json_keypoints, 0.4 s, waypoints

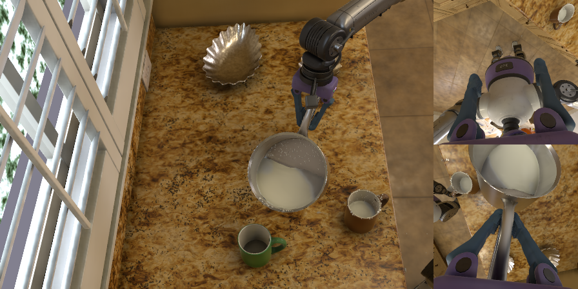R 365 -562 282, 26 10 -96, 34 -94 -1, 10. L 305 -50 472, 0 0 -100, 0 -100 0, 100. Camera 895 -136 1236, -30 -46 -83, -73 67 -11
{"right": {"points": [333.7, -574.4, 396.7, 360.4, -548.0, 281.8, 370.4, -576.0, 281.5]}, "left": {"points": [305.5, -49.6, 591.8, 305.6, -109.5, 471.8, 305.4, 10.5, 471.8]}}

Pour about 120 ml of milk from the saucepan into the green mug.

{"right": {"points": [356.5, -575.3, 384.0, 389.6, -554.9, 270.0, 394.9, -574.2, 269.8]}, "left": {"points": [304.5, -48.5, 592.2, 304.5, -108.5, 472.3, 304.3, 11.5, 472.2]}}
